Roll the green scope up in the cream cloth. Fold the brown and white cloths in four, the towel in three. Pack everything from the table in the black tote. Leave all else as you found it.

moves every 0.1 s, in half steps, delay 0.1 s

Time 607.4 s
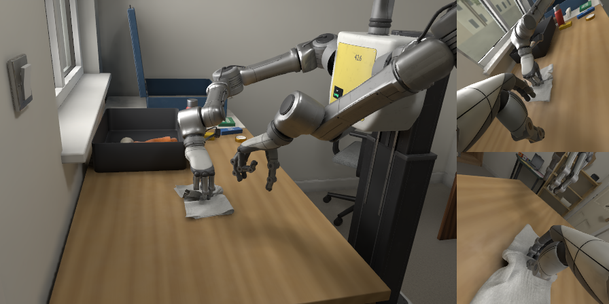C521 R492634507500600498534498406000t518547631i525561634m506561634r489546560e507566613 L526602471500600500580500440069t512492634i525407635m507406636r489457571e603504409

Rt501518492
Rt501518492i498488496
Rt501518492
Rt501518492
Rt501519492m499489495
Rt501519492
Rt501519492
Rt502519491i498488495
Rt502519491
R502504500t502519491
R502500500t502519491m500488494
R502494500t502519491
R504488502t502519491
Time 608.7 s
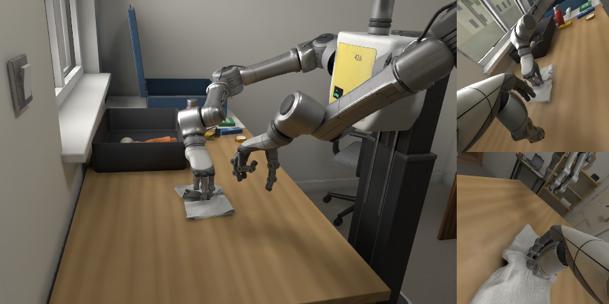C521 R492634507500600498534499406000t518547631i525561635m506561634r489546560e507566612 L526603471500600500580500440069t512492634i525407635m507406636r489457571e603504409

R504482502500500500500t502519491
R502478502t502519491
R502476502502500500500t502519491
R502476502t502519491
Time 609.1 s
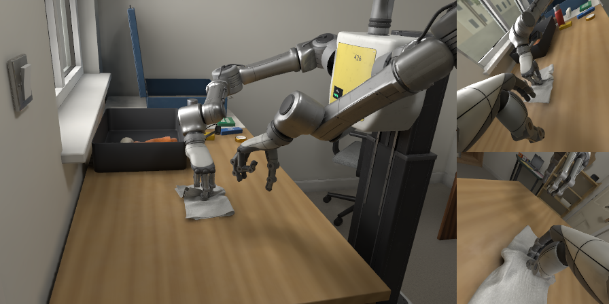C521 R492631507500600499534499406000t518547631i525561635m507561634r489546560e506565613 L526602471500600500580500440069t512492634i525407635m507406636r489457571e604504409

R502476502t502519491
R502476502t502519491
R500478502t502519491
R500478502t502519491
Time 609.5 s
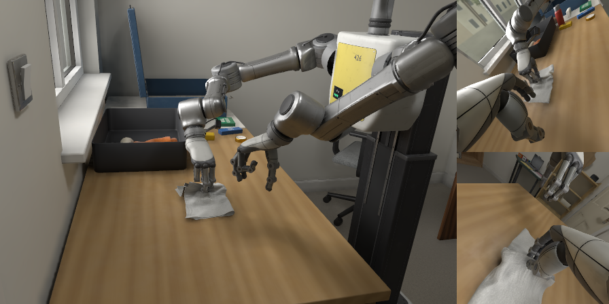C521 R492627507500600499534500406000t518547631i525561635m507561634r489546560e505562613 L526603471500600500580500440069t512492634i525407635m507406636r489457571e604504409

R502478502t502519491 L502498502
R502478502t502519491
R502478502502500498500t502519491
R502480500t502519491
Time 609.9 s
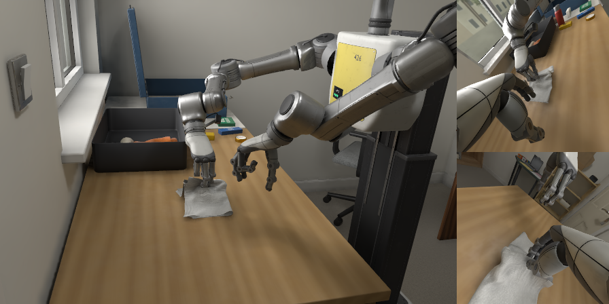C521 R492622507500600500534500406000t518547631i525561635m507561634r489546560e505560614 L526602471500600500580500440069t512492634i525407635m507406636r489457571e604504409

R502484500t502519491
R502488502t502519491
Rt502519491
R502496502t502519491
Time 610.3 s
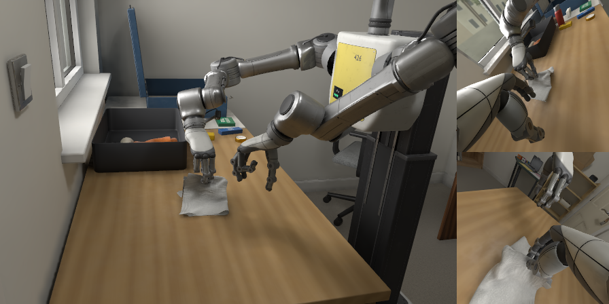C521 R492619507501600501534500406000t518547631i525561635m507561634r489546560e504558613 L526602471500600500580500440069t512492634i525407635m507406636r489457571e604504409

Rt502519491
Rt502519491
Rt502519491
R502490502t502519491
R502478502t502519491
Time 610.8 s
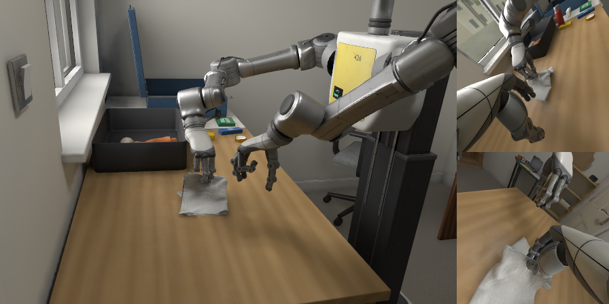C521 R492619507501600501534500406000t518547631i525561635m507561634r489546560e504558613 L526602471500600500580500440069t512492634i525407635m507406636r489457571e604504409

R502462502498500502500t502519491
R502452504t502519491
R502444504t502519491e492466501
R502438502t502519491
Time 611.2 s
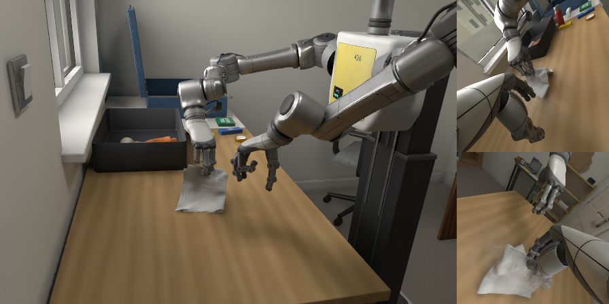C521 R492611507500600500534500406000t518547631i525561635m507561634r489546560e503555614 L526602471500600500580500440069t512492634i525407635m507406636r489457571e604504409

R501438508500502500500t502519491
R500440518500508500500t502519491
R499444528500516500500t502519491
R498448538500522500500t502519491
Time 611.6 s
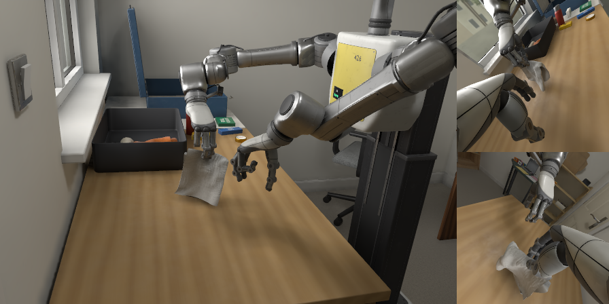C521 R492599509500600500531500405000t518547631i525561635m507561634r489546560e502547617 L526602471500600500580500440069t512492634i525407635m507406636r489457571e604504409

R498454544500524500500t502519491
R497460548500526500500t502519491
R495466552500528500500t502519491
R492472556500528500500t502519491
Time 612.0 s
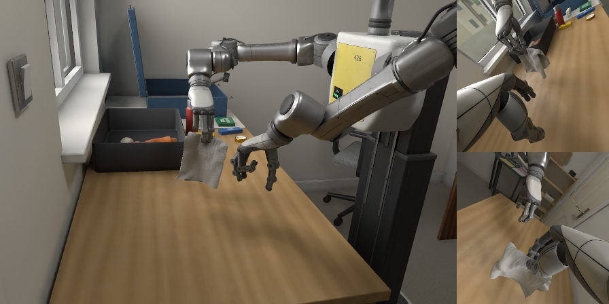C521 R491590518499600500513500401000t518547631i525561635m507561634r489546560e502542627 L526602471500600500580500440069t512492634i525407635m507406636r489457571e604504409

R492476558500528498500t502519491e512478558
R492478558500528498500t502519491e513480552
R492478560502528500500t502519491
R492480560502526500500t502519491
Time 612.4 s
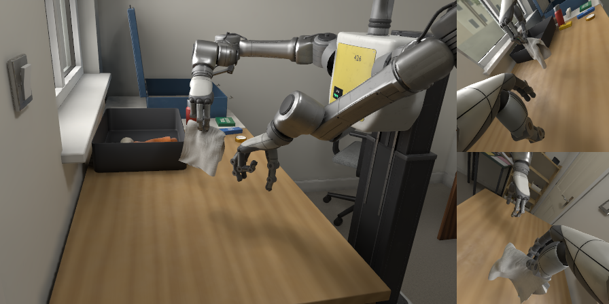C521 R489585529500600500493500400000t518547631i525561635m507560634r489546560e505537640 L526602471500600500580500440069t512492634i525407635m507406636r489457571e604504409

R490482559502526500500t502519491
R490484559502526498500t502519491
R488484559502524498500t502519491
R488486561502524498500t502519491
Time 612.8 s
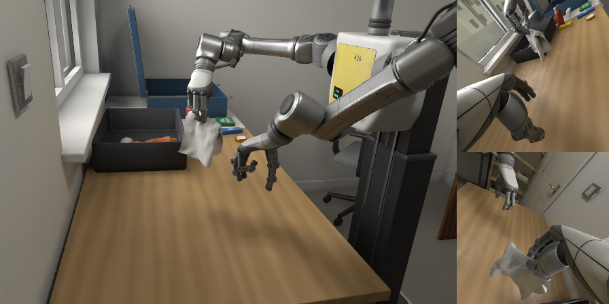C521 R486582541501600501474501403000t518547631i525561635m507560634r489546560e509535651 L526602471500600500580500440069t512492634i525407635m507406636r489457571e604504409

R490488561502524500500t502519491
R490490561504524500500t502519492
R490492559504524498500t502519492
R490492559502524498500t502519491i498488495
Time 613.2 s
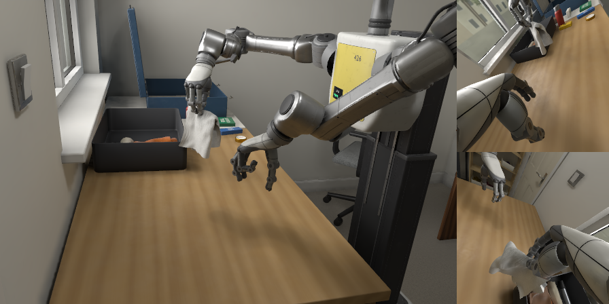C521 R484580554501600503458503409000t518548631i525561635m507559634r489546560e514533661 L526602471500600500580500440069t512492634i525407635m507406636r489457571e604504409

R490494561502524498500t502519491i498487495
R488494561502524500500t502519491
R490498561502524498500t502519491
R490498561502524498500t502519491e529482535
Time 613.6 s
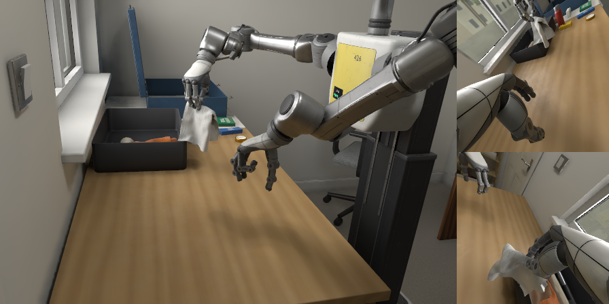C521 R481579566502600503443504418000t518548632i526560635m507559634r489546560e520530669 L526602471500600500580500440069t512492634i525407635m507406636r489457571e604504409

R490500561502524498500t502520491
R492498561502524500500t502520491
R492498561502524498500t502519491m499489495
R492498561502524498500t502519491
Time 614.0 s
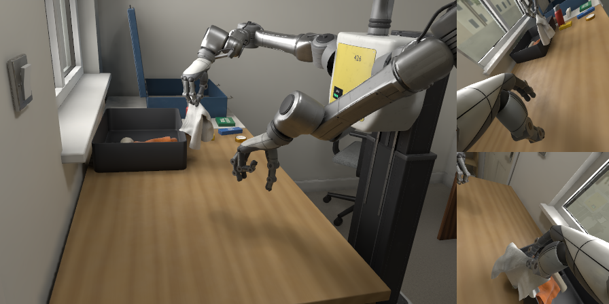C521 R479579579504600504429506429000t518548632i526561635m507559634r489546560e526527677 L526602471500600500580500440069t512492634i525407635m507406636r489457571e604504409

R490500559502522498500t502520491
R492502560502522498500t502520491
R492500561502522498500t502520491m499489494
R492500561502522498500t502520491i496486495
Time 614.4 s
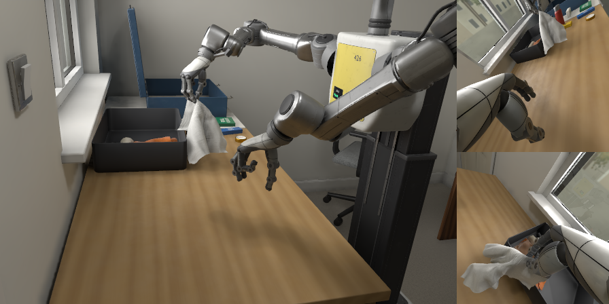C521 R477579591507600504419508442000t518548632i526561635m507559634r489546560e533525684 L526602471500600500580500440069t512492634i525407635m507406636r489457571e604504409

R492500561502522496500t502520491
R492502561502522496500t502520490
R492502561502522498500t502521490m499489494
R492502561502522498500t502521490
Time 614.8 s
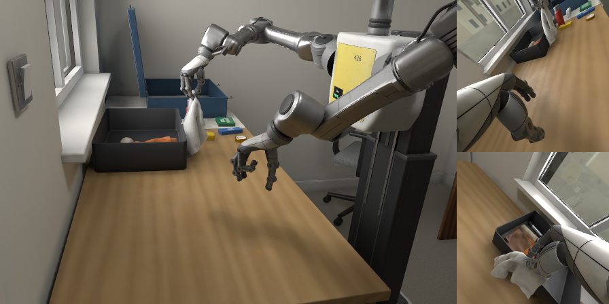C521 R474580604510599504411510456000t518548632i525561635m506558634r489546560e540522689 L526602471500600500580500440069t512492634i525407635m507406636r489457571e604504409

R492502560502522498500t502521490
R492502560502522498500t502521490
R492504556500520498500t502521490m501491495
R493502550500516498500t502521490
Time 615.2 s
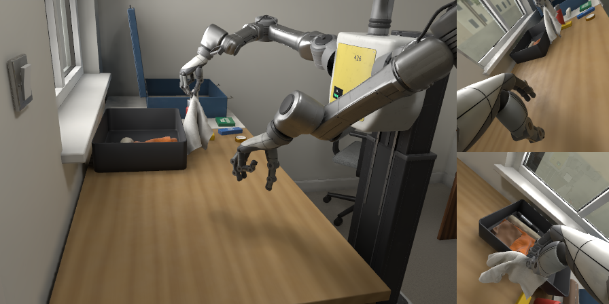C521 R472581616512599503405512471000t518548632i525561635m505556633r489546560e546520692 L526602472500600500580500440069t512492634i525407635m507406636r489457571e604504409

R496502540502514498500t502521490
R499502530502510498500t502521490i498485494
R500500518502506500500t502521490
R501498508t502521490m499490495
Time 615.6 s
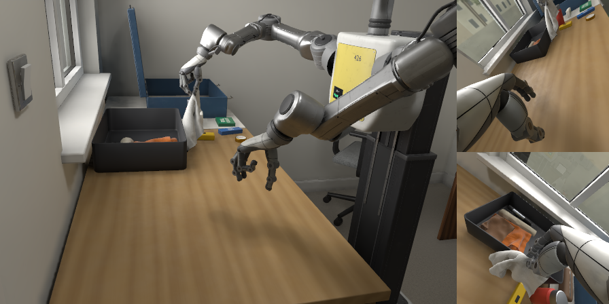C521 R471582624513599502403514479000t518548632i526560635m507557633r489546560e549519694 L526602472500600500580500440069t512492634i525407635m507406636r489457571e604504409

R502498502t502521490
R502498500500500500500t502521490
Rt502521490
Rt502521490
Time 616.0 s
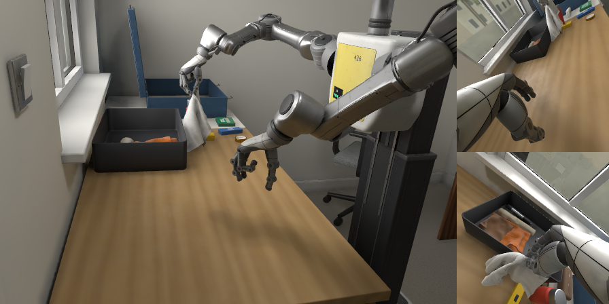C521 R471582625513599503403513480000t518548632i527560635m506557634r489546560e550518695 L526602472500600500580500440069t512492634i525407635m507406636r489457571e603504409

Rt502521490
R502498498t502521490
R502498496t502521490
R502498496t502521490
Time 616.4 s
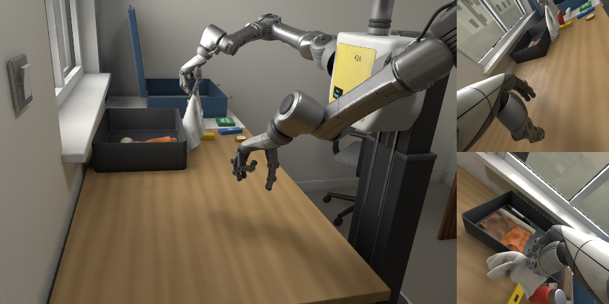C521 R471581624513599503403513480000t518548632i527560635m506557634r489546560e550518695 L526602472500600500580500440069t512492634i525407635m507406636r489457571e603504409

Rt502521490
Rt502521490
Rt502521490
Rt502521490
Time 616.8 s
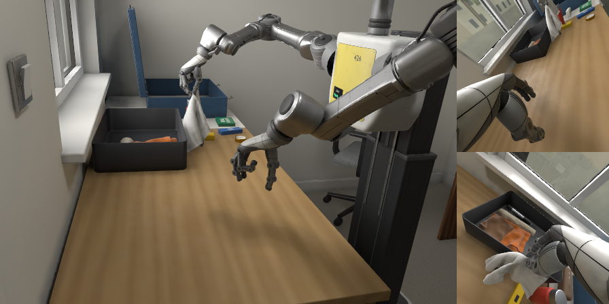C521 R471581624513599503403513480000t518548632i527560635m506557634r489546560e550519695 L526602472500600500580500440069t512492634i525407635m507406636r489457571e604504409

Rt502521490
Rt502521490
Rt502521490
Rt502521490
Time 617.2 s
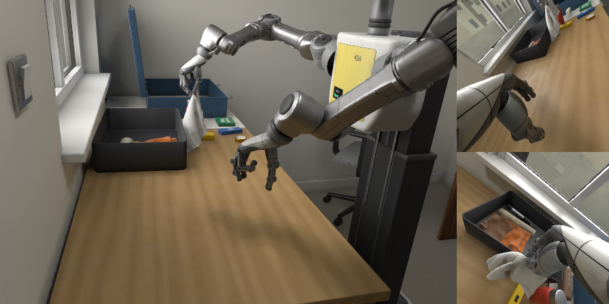C521 R471581624513599503403513480000t518548632i527560635m506557634r489546560e550519695 L526602472500600500580500440069t512492634i525407635m507406636r489457571e604504409

Rt502521490
Rt502521490
Rt502521490
Rt502521490
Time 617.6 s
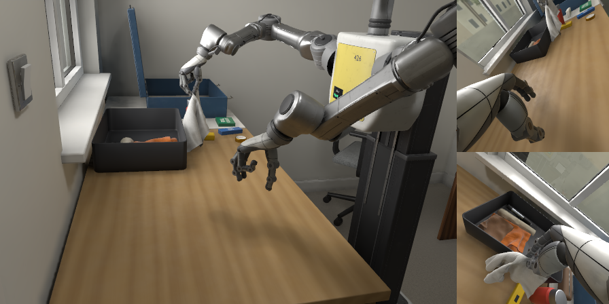C521 R471581624513599503403513480000t518548632i527560635m506557634r489546560e550519695 L526602472500600500580500440069t512492634i525407635m507406636r489457571e604504409

Rt502521490
Rt502521490
Rt502521490
Rt502521490
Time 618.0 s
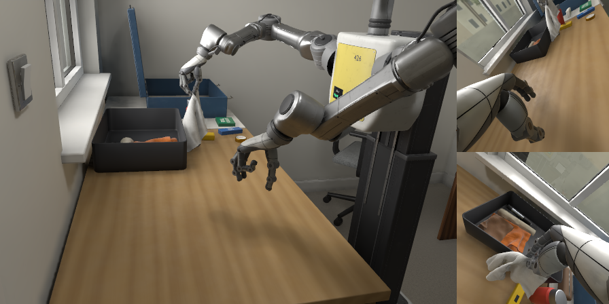C521 R471581624513599503403513480000t518548632i527560635m506557634r489546560e550519695 L526602472500600500580500440069t512492634i525407635m507406636r489457571e604504409

Rt502521490
Rt502521490
Rt502521490
Rt502521490
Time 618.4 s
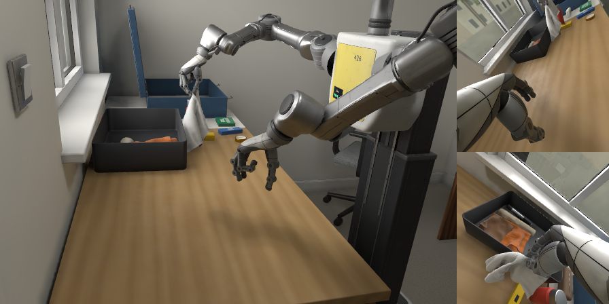C521 R471581624513599503403513480000t518548632i527560635m506557634r489546560e550519695 L526602472500600500580500440069t512492634i525407635m507406636r489457571e604504409

Rt502521490
Rt502521490
Rt502521490
Rt502521490
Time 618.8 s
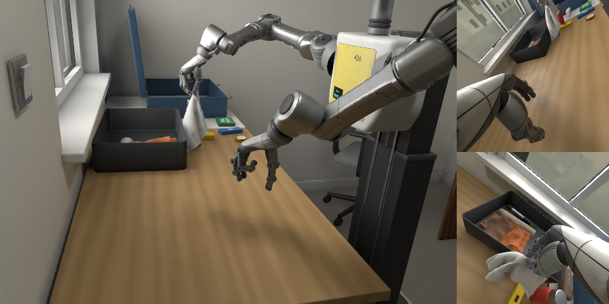C521 R471581624513599503403513480000t518548632i527560635m506557634r489546560e550519695 L526602472500600500580500440069t512492634i525407635m507406636r489457571e604504409

Rt502521490
Rt502521490
Rt502521490
Rt502521490
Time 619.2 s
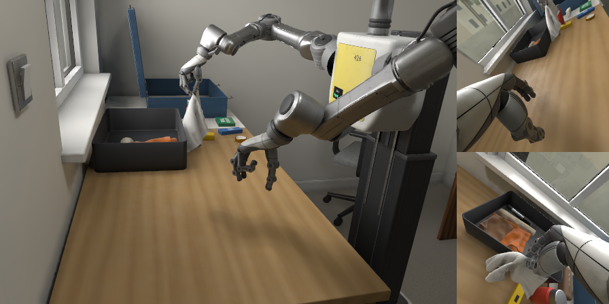C521 R471581624513599503403513480000t518548632i527560635m506557634r489546560e550519695 L526602472500600500580500440069t512492634i525407635m507406636r489457571e604504409

Rt502521490
Rt502521490
Rt502521490
Rt502521490
Rt502521490
R507488495500494500500t502521490 L500496500502500498500
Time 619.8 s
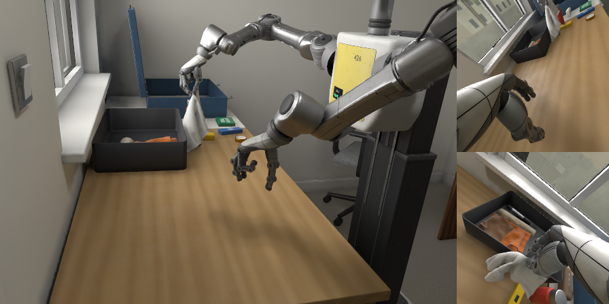C521 R471581624513599503403513480000t518548632i527560635m506557634r489546560e550519695 L526602472500600500580500440069t512492634i525407635m507406636r489457571e604504409

R511474487498488502500t502521490 L498494498506498497500
R518460480498480504500t502521490e506478499 L494490497509498495500
R522452476500476502500t502521490 L492486497511496493500e483476512
R523446472500472502500t502521490 L490484497513496491500e478466518
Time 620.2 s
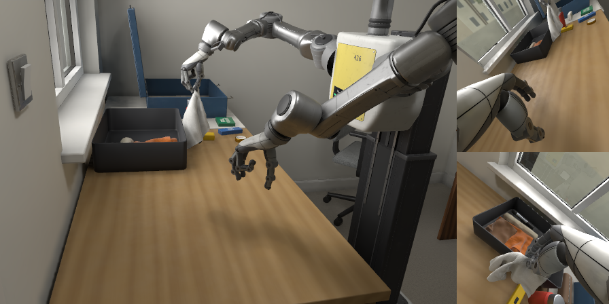C521 R473576621511599503405512470000t518548632i527560635m506557634r489546560e551516695 L525601471503600505581500441069t512492634i525407635m507406636r489457571e603502410

R523446470498470504500t502521490 L490486497513496491500e471458525
R521452468498470504500t502521490 L486484495511496491500e465454531
R521458468498470502500t502521490 L486484497511496491500e465456531
R518464466498468502500t502521490 L486486501513494491500e479488512
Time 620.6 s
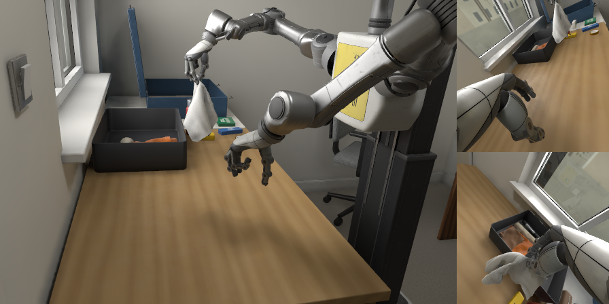C521 R477566615508600505414509451000t518548632i527560635m506557634r489546560e552512695 L523598471509599514583500444069t512492634i525407635m507406636r489457571e598494414

R516472463498468500500t502521490 L488486503513496491500e501532486
R514474461498470500500t502521490 L490484499513496489500e513550475
R514476457500470500500t502521490 L490482497513496491500
R514478457498468502500t502521490 L488482499515496491500
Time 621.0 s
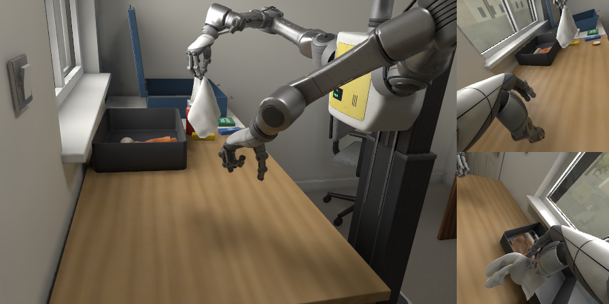C521 R480560607506600505427508433000t518548632i527560635m506557634r489546560e550511693 L520595471515596524584500446069t512492634i525407635m507406636r489457571e598496413

R512482459498468502500t502521490 L488484503515498491500
R510482461498470500500t502521490 L486484503515498489500
R510482459498470500500t502521490 L486484503513498491500
R510484457498468500500t502521490 L484486500513496491500
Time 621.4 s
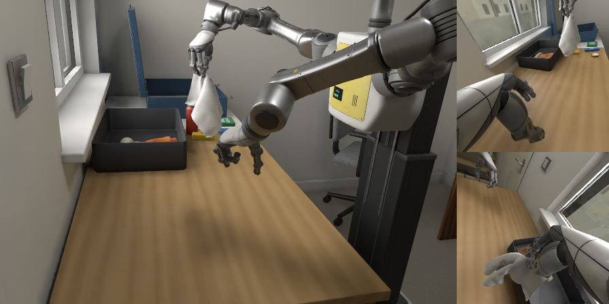C521 R482557599504600506444507418000t518548632i527559635m506557634r489546560e545512690 L517592472520592534585500448069t512492634i525407635m507406636r489457571e598502411

R510484457498468500500t502521490 L486486501515496491500
R511484455498468500500t502521490 L486484501515498491500
R511486455498470500500t502521490 L484484502515498491500
R508488457498470500500t502521490 L484484502515498491500
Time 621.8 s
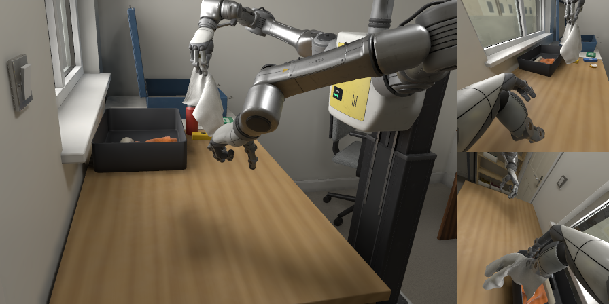C521 R484554590503600505464506407000t518548632i527559635m506557634r489546560e538513685 L514589472525587543586500449069t512492634i525407635m507406636r489457571e596506411

R508490457500468500500t502521490 L484484502515498491500
R510490457500468502500t502521490 L484484502515498491500
R511490455498470502500t502521490 L484484502515498491500e480530500
R511492455498470500500t502521490 L484486502513498491500e482530500
